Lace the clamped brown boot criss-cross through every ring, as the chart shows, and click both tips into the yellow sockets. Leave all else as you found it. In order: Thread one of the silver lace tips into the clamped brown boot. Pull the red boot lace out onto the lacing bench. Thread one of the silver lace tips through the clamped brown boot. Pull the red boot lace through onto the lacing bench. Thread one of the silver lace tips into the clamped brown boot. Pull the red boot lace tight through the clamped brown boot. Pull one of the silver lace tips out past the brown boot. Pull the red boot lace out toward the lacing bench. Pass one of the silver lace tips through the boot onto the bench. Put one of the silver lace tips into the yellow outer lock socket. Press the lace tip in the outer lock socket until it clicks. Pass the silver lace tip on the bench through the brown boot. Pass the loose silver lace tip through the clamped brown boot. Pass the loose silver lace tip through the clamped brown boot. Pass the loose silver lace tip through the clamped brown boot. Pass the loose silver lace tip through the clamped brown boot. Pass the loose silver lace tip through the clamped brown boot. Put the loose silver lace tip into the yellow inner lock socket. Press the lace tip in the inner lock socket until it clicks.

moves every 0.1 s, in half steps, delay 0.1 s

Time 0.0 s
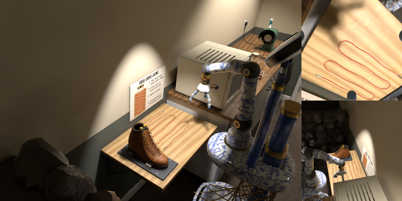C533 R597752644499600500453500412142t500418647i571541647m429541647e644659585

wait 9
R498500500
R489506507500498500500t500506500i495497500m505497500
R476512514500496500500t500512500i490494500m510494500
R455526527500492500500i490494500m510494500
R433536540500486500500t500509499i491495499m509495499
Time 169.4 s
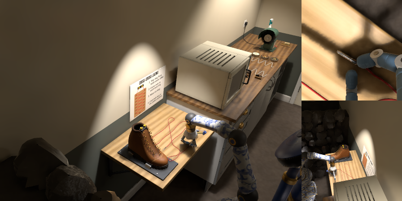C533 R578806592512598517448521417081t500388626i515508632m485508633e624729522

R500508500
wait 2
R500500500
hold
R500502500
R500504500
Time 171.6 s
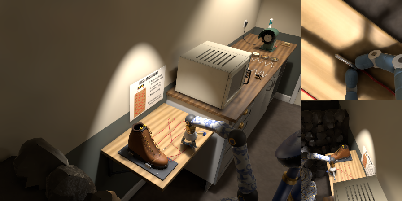C533 R578808592511598518448521417059t500415644i512507632m488506632e624730522

Rt500513501i496498501m504498501
R502502500t500509500m504498500
Rm504498501
Ri501501500m500501500
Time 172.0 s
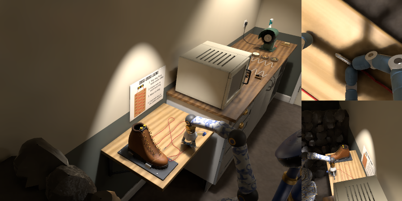C533 R578808592511598518448521417043t500431647i509505633m491504633e624730522

Rt500499500
Rt500498500
Rt500495500i498499499m502499499
Rt500501502i494497497m506497497
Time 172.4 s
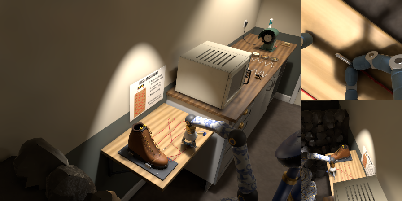C533 R578808592511598518447521418045t500430647i509505632m491504632e624730522

Rt500508502i490495493m510495493
Rt500515503i487493490m513494490
Rm513495490
Rt500510501
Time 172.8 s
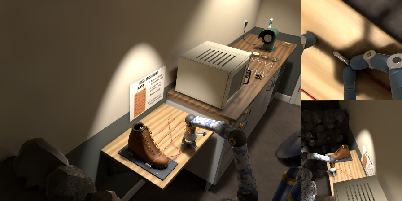C533 R579808592512598518447521418039t500435649i509501631m492500631e624730522

Rt500490497i492499495m508499495
Rt500486496
Rt500486496i492500496
Rt500486494
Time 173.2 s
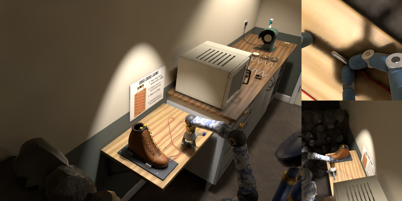C533 R579809592512598518448521418044t500427646i509500631m492499631e624730522

Rt500487494
Rt500486493i494500497m506500497
Rt500487493
Rt500490495
